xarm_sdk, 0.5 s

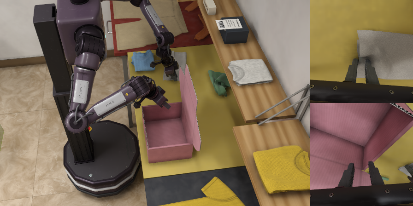R 378 -287 170, 51 12 -85, -43 89 -13, 31. L 501 37 16, 34 -1 -94, 24 97 7, 16. Base. Camera 153 -1335 1397, 11 65 -75, 99 -17 -1
right.set_servo_cartesian([377.6, -287.4, 169.9, -171.2, 30.6, -149.8])
right.set_gripper_position(236)
left.set_servo_cartesian([501.2, 36.6, 15.6, 175.7, 19.3, 164.9])
left.set_gripper_position(121)
base.move(0.0, 0.0, 0.0)

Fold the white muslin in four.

right.set_servo_cartesian([378.0, -287.1, 170.1, -171.1, 30.5, -149.8])
left.set_servo_cartesian([503.3, 44.3, 12.2, 175.7, 19.3, 164.9])
left.set_gripper_position(52)
